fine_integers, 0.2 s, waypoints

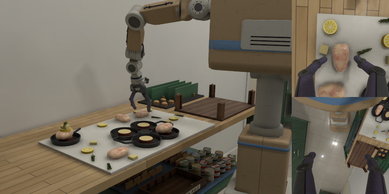R 283 30 536, 0 0 -100, 0 100 0, 126, tips 0 -74 146, 0 74 147. L 201 639 56, 24 -5 -97, -17 -99 1, 71, tips 0 44 146, 0 -43 147. Base. Camera -1359 -126 544, 88 42 -24, 43 -90 0
28278,2978,53607,21,-31409,49,12610,0,-7438,14612,0,7362,14674,20109,63887,5598,30792,-2646,3878,7063,0,4395,14619,0,-4328,14651,0,0,0

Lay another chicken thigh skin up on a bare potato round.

28261,2909,53621,17,-31415,33,12610,0,-7436,14613,0,7360,14675,20035,63949,5302,30867,-2664,3818,7143,0,4446,14612,0,-4443,14656,5,0,-4
